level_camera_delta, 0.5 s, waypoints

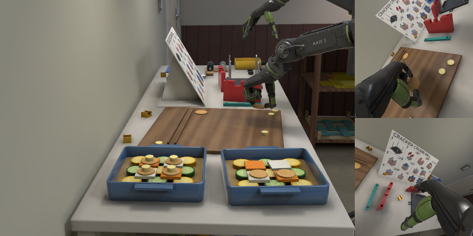R 302 250 1715, 0 100 0, -89 0 47, 96, tips 15 -12 123, 21 106 124, 4 106 125, -13 107 122, -28 104 102. L 244 421 1370, 0 100 2, 73 1 -68, 23, tips 17 -21 107, 17 -72 108, 6 -44 63, -10 -41 56, -22 -41 51. Base. Camera 1367, -1 31 95, 100 2 0

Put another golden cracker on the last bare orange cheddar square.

R500500500500500500500t500500500 L486499426500458501485t500493498i501507498m500500500r500498499l500500500
